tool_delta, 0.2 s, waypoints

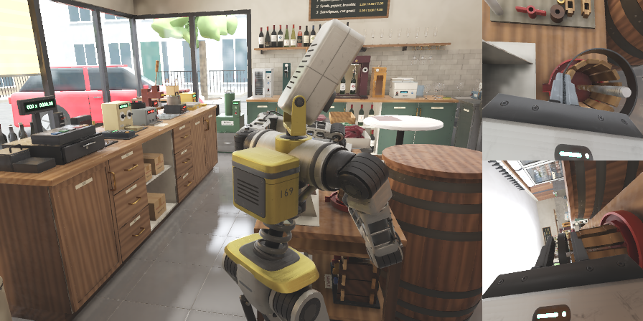R 532 478 1296, 65 -2 76, 4 100 -1, 31. L 437 456 1461, 23 83 51, 91 0 -41, 3. Base. Camera 645, -1 28 96, 100 2 0

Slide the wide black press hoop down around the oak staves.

R477492498498502503500 L500500499499500500497 B500500500
